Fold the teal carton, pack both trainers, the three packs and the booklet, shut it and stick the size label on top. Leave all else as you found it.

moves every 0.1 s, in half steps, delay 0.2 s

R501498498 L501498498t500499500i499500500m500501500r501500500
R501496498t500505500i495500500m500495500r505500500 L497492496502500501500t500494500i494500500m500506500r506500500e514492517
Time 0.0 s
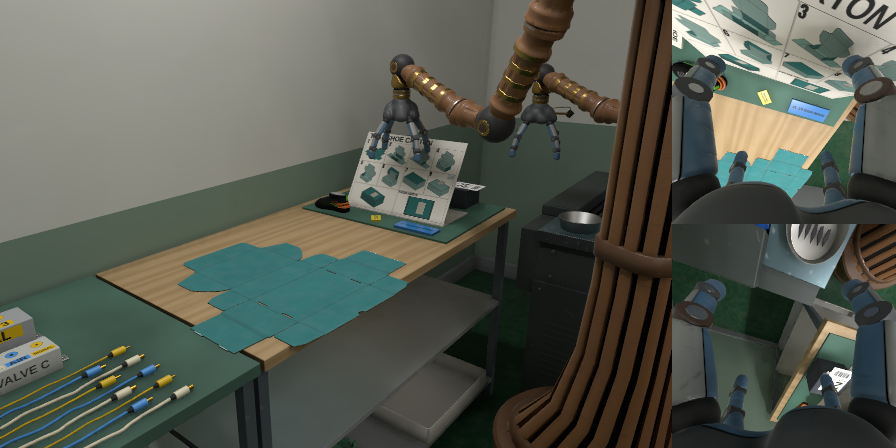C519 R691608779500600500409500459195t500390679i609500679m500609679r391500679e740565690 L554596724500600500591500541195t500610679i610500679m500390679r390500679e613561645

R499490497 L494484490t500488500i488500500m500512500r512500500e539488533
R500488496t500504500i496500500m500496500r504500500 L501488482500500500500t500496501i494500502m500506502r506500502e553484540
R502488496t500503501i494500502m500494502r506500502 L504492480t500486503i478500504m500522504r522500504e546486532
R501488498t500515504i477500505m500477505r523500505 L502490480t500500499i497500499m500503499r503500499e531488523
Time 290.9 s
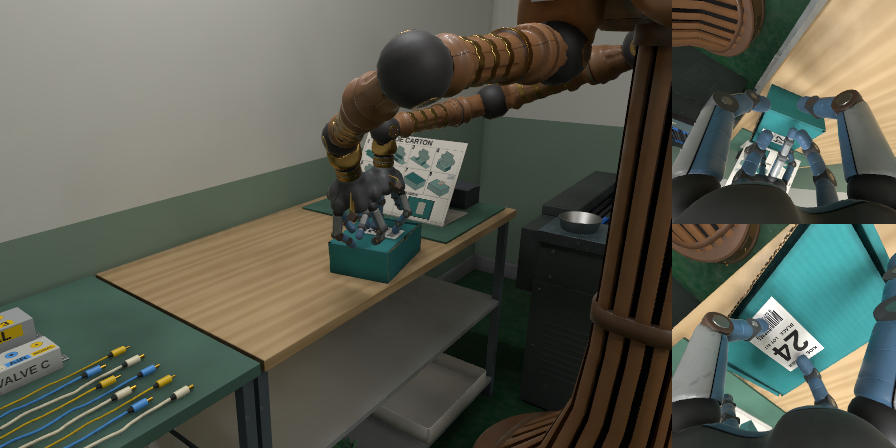C519 R531632634498600501412498548066t500456679i646500657m500542677r354500657e622550687 L516616575519592535429538440059t500540679i539500679m500461679r461500679e529511458

hold
R508498498502500501500t500504500m500499502
R508488498504500505500t500506500m500496502
R505486498t500510500m500490500
R504490500499500502500t500509497i496500503m500486495r503500503
R504498500t500501500i500499500m500498500r501500500
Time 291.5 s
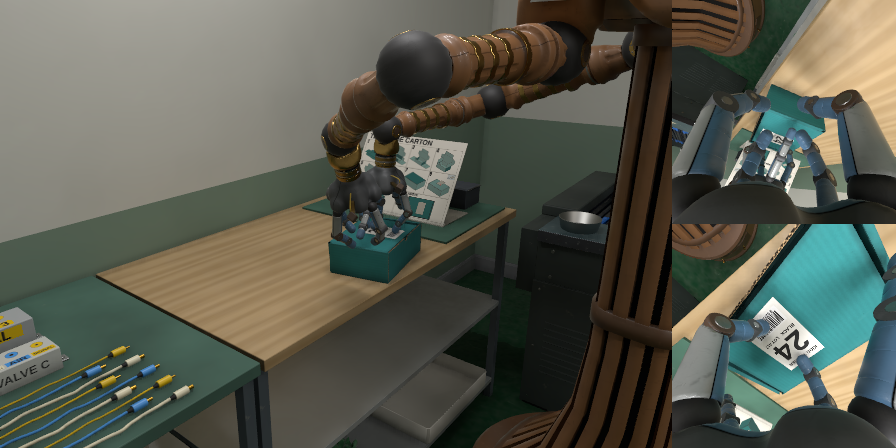C519 R532631634496600503412495548062t500460679i646500657m500541679r354500657e623550688 L515616575519592535429538440059t500540679i539500679m500461679r461500679e529511458

R504504500t500503501i501500499m500497501r500500499
R503514499m500500502r498500498
R503520499t500504500m500496500
R503514499t500505500m500495500
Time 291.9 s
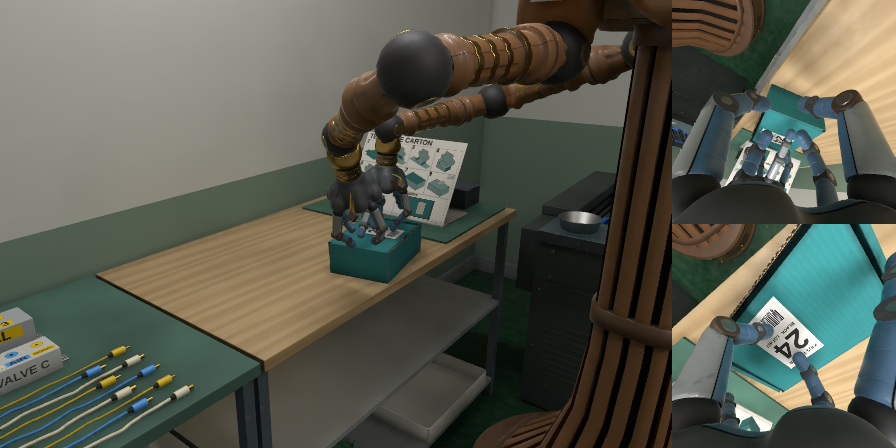C519 R532631634495600502412495548048t500466679i645500658m500533678r356500659e623550689 L516616575519592535429538440059t500540679i539500679m500461679r461500679e530511458

Rt500501500m500497499r501500501
Rt500512494i496500504m500482491r505500505
R499510502t500523487i493500506m500467480r507500506
R499496502t500527484i492500506m500463475r508500506
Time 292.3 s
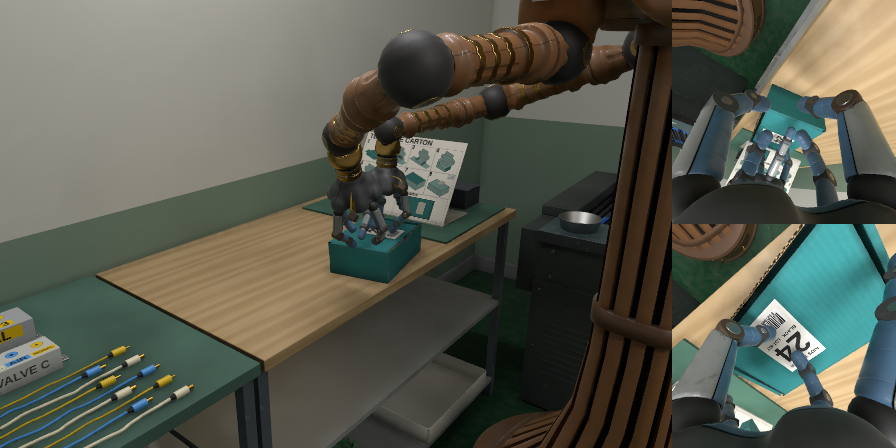C519 R533632634496600502412496547038t500471678i646500657m500529678r354500657e623551688 L516616575519592535429538440059t500540679i539500679m500461679r461500679e529511458

R502478501t500517490i492500506m500477484r508500506
R504502500500500500500t500510495i492500506m500488493r508500506
Ri492500505m500488493r508500505
R505506498t500513493i492500505m500485491r508500505
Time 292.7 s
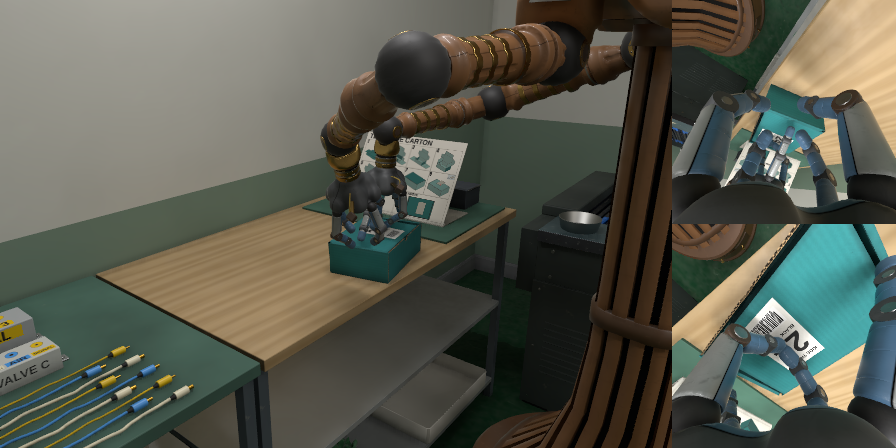C519 R532632634496600502412495548000t500490668i638500664m500503664r363500664e623551689 L515617575520592535429538440059t500540679i539500679m500461679r461500679e529511458

Ri492500505m500484490r508500505
Ri492500505r508500505 L502500501
Rt500491506i518500487m500520513r482500487
R503488499t500487506i519500487m500522512r482500487 L504500502
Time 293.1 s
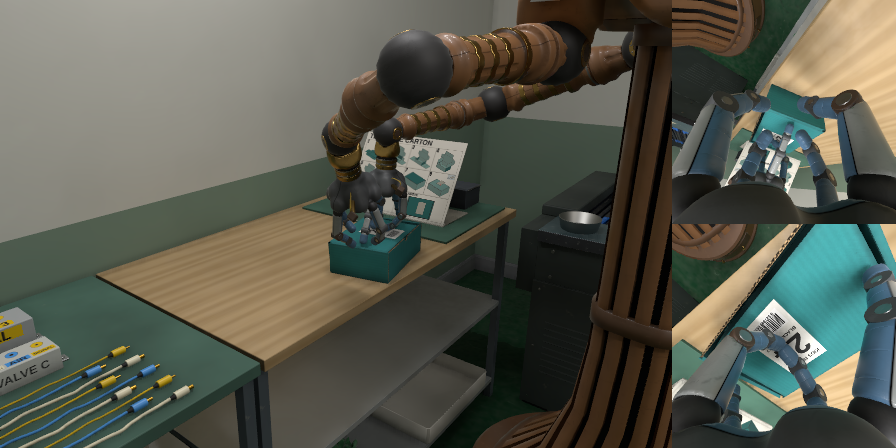C519 R532633634496600502412496548000t500490672i628500670m500502666r372500671e623552688 L515616575519592535429538440059t500540679i539500679m500461679r461500679e530511458

R503478499501500503500t500494505m500514511 L504502502
R503484499t500500503i506500495r493500494
R503492499t500509501m500501501
R503500499m500496500
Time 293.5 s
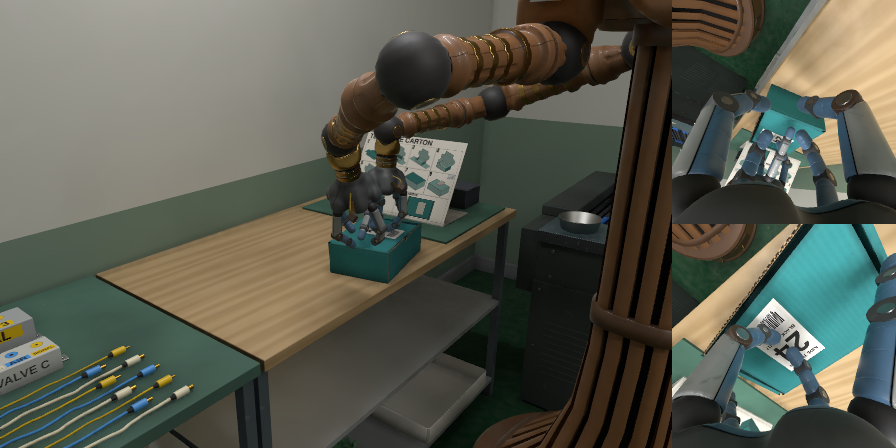C519 R532631634495600502412495548020t500480678i644500660m500519678r358500661e623551688 L515617575519592535429538440059t500540679i539500679m500461679r461500679e529511458

R503504499i501500499m500495500
R504514500m500495500
R504520500t500502499m500498499
R504516500t500507496i499500501m500491494r504500504
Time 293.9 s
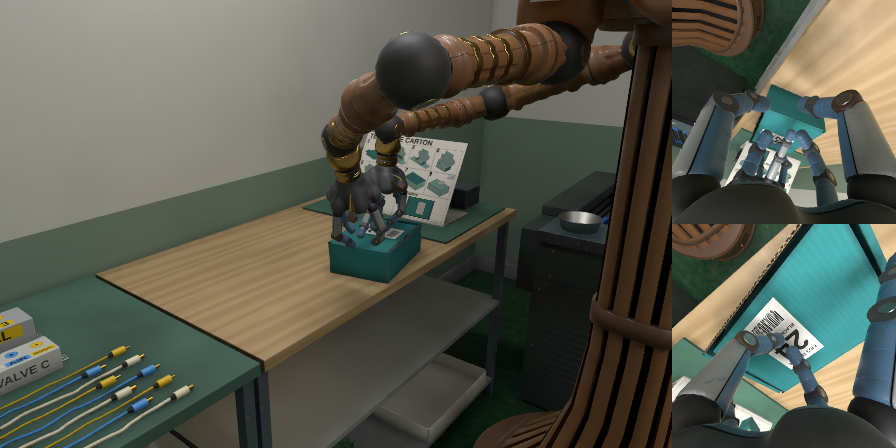C519 R532631634495600502412495548009t500488679i646500658m500516679r354500657e623551688 L515617575519592535429538440059t500540679i539500679m500461679r461500679e529511458

Rt500512493i495500504m500483489r507500506 L502500501
Rt500515490i492500507m500477484r507500506
Rt500517488i491500507m500472480r508500506
Rt500518488i492500506m500472479r508500506
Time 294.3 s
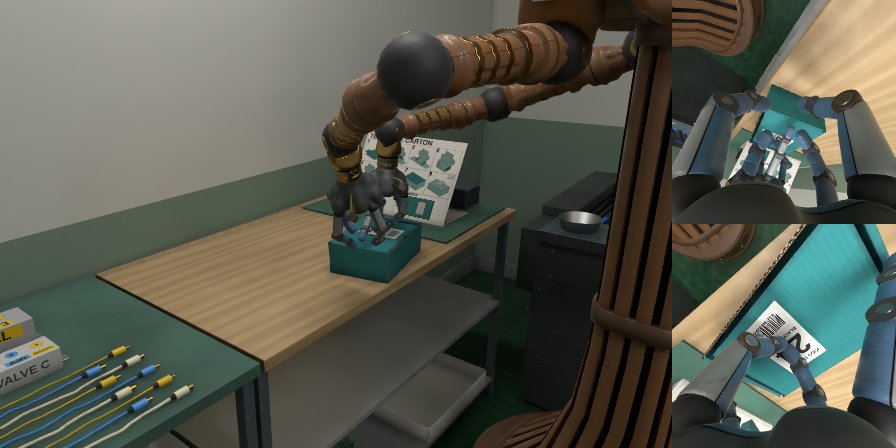C519 R533633633495600502412495547000t500494675i643500660m500510675r357500660e624553688 L516617575519592535429538440059t500540679i539500679m500461679r461500679e529512458

R501508503t500518487i492500506m500472478r508500506
Rt500493504i511500491m500503504r490500492e493496496
R501508503502500501500t500501499i510500492m500493496r491500493
Rt500511493i506500495m500481487r497500498
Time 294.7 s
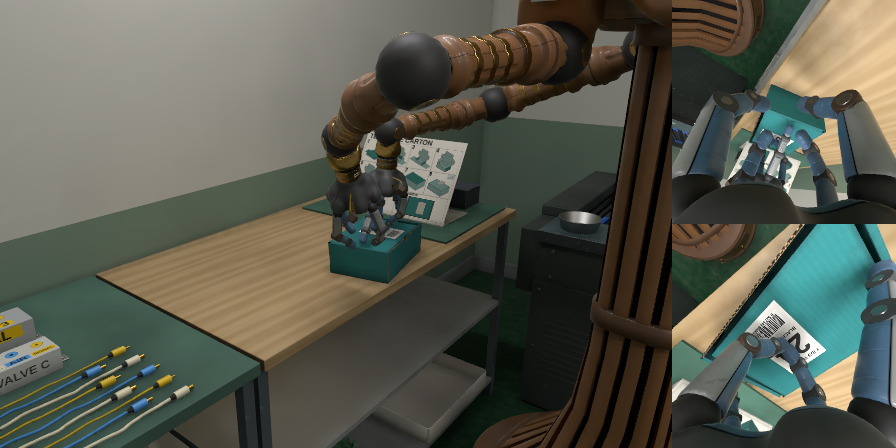C519 R532633634495600502412495547000t500495675i633500668m500508675r366500668e624553688 L515617575519592535429538440059t500540679i539500679m500461679r461500679e529512458

Rt500496503i505500495m500503502r495500496
Rt500504498i500500499m500491495r499500499
Rt500511493i494500504m500480487r502500501
Rt500514490i492500506m500476483r507500505 L502498501
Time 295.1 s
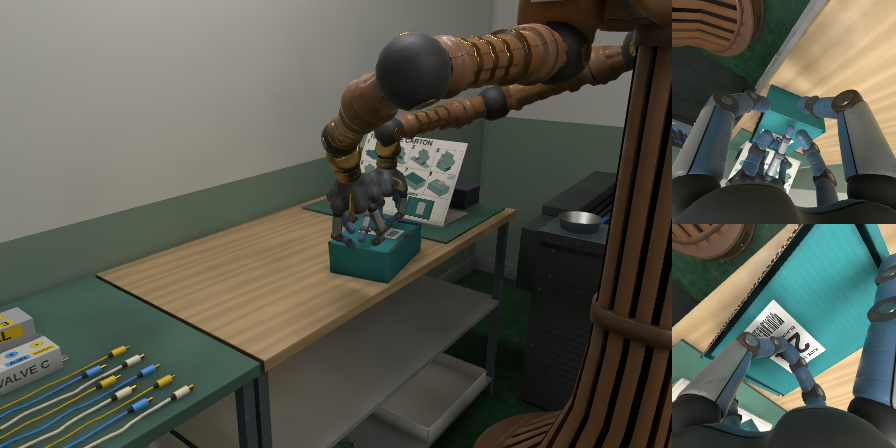C519 R532633634495600503412495547000t500494675i642500661m500508675r359500662e623551688 L515617575519592535429538440059t500540679i539500679m500461679r461500679e529512458

Rt500513491i492500506m500478484r507500505
Rt500512492i492500505m500479485r504500503
Ri492500505m500480486r501500501
Ri492500505m500479485
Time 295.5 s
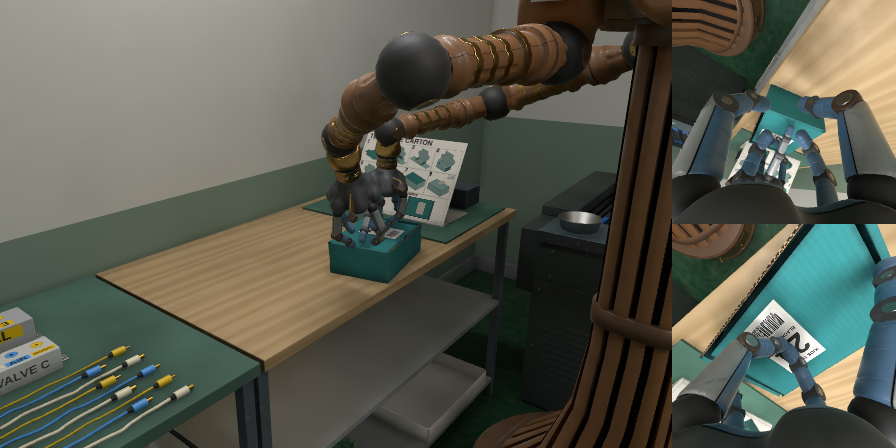C519 R532633634495600503412494547000t500494675i636500665m500508675r369500669e623552688 L515617575519592535429538440059t500540679i539500679m500461679r461500679e529512458

R502492501t500510493i496500503m500481487r497500498
R502458501t500502498i505500497m500491494r495500496
R505426498t500492502i513500491m500505501r492500494
R517418493501500503500t500483504i515500490m500516504r485500488e496462516
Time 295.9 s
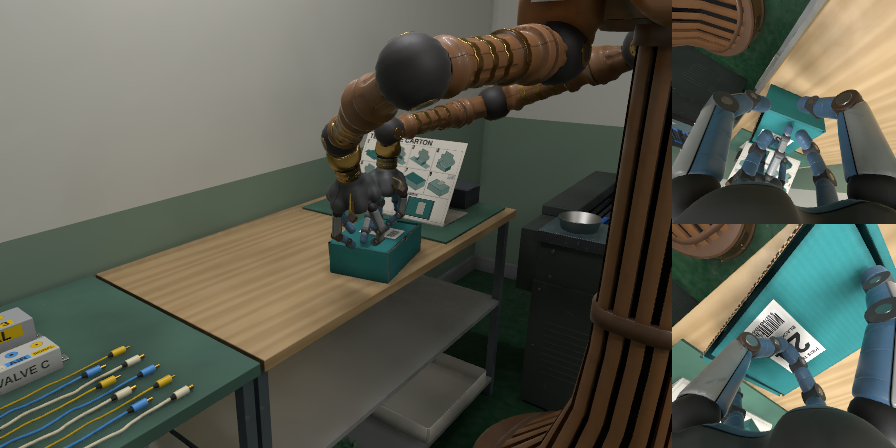C519 R532633634495600503412495547000t500494675i627500671m500508675r370500670e623551688 L515617575519592535429538440059t500540679i539500679m500461679r461500679e529512458

R524420490503500504500t500490503i511500492m500511504r484500487e498462517
R526424487503500504500t500490502i508500494m500512503r489500491e500470513
R526428487503500504500t500496500m500505501e500470513
R526428487503500504500t500492500m500509500e500466513
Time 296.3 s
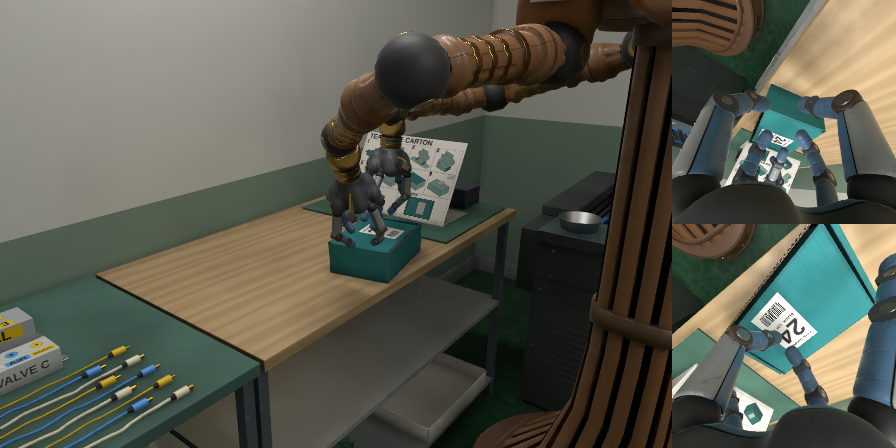C519 R534616633493600504412492547018t500480678i642500661m500518678r358500661e623544693 L515617575519592535429538440059t500540679i539500679m500461679r461500679e529511458

R527428487503500504500t500497500m500504500
R528426486503500504500t500493500m500508500
R523440487503500504500t500490500m500511500 L504498500
R513472493t500485500m500515500
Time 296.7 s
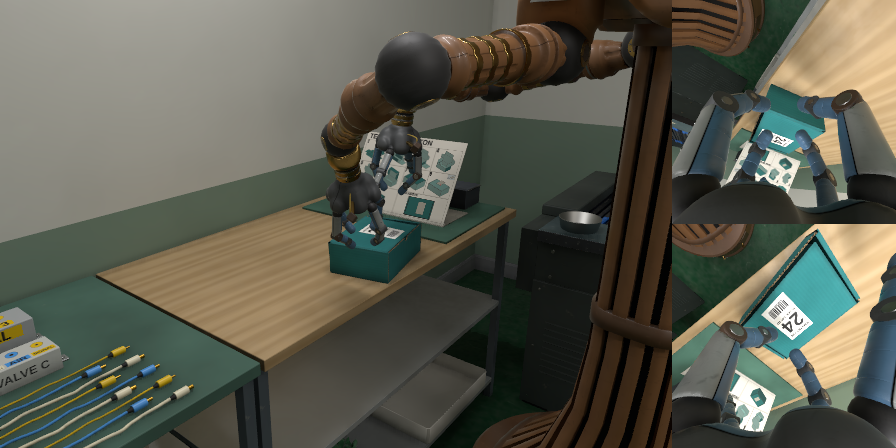C519 R540600630489599506413488547033t500474679i646500657m500526679r354500657e624537696 L515617575519592535429538440059t500540679i539500679m500461679r461500679e529511458

R505494498t500483500m500518500
Rt500486500m500515500
Rt500492500m500509500
hold
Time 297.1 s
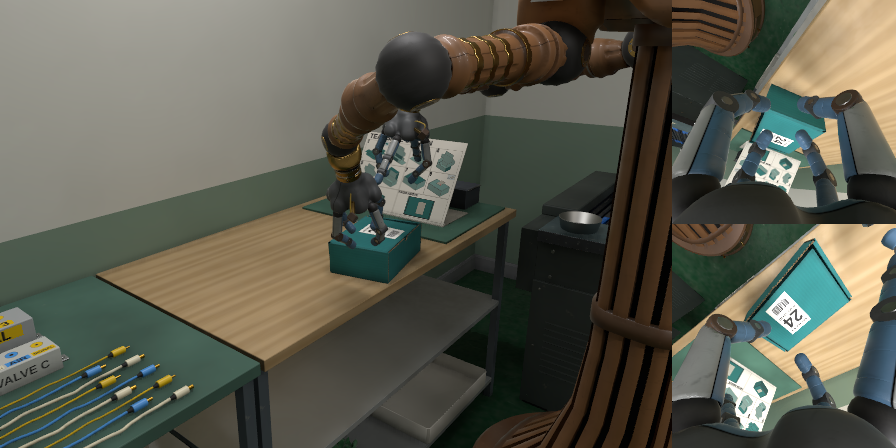C519 R542592628487599507413486547062t500458679i646500657m500541679r354500657e624535697 L515617575519592535429538440059t500540679i539500679m500461679r461500679e529511458

hold
hold
hold
hold
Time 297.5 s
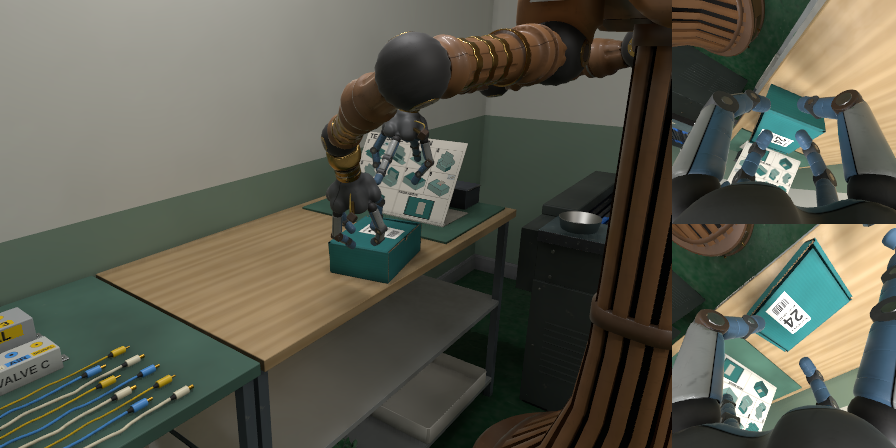C519 R542592628488599507413486547079t500450679i646500657m500549679r354500657e624535697 L515617575519592535429538440059t500540679i539500679m500461679r461500679e529511458

hold
hold
hold
hold
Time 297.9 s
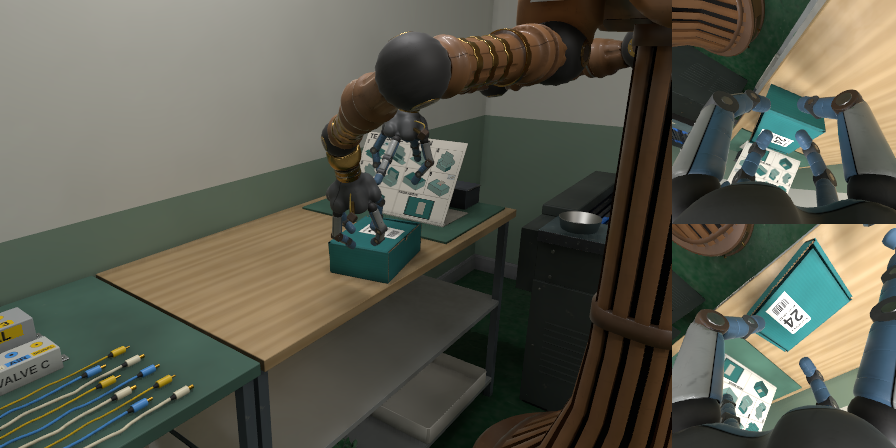C519 R542592628488599507413486547079t500450679i646500657m500549679r354500657e624535697 L515617575519592535429538440059t500540679i539500679m500461679r461500679e529511458

hold
hold
hold
hold
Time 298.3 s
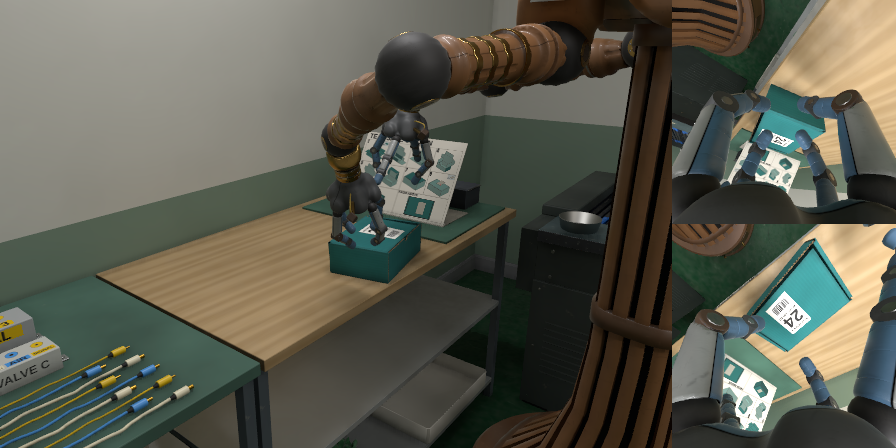C519 R542592628488599507413486547079t500450679i646500657m500549679r354500657e624535697 L515617575519592535429538440059t500540679i539500679m500461679r461500679e529511458

done
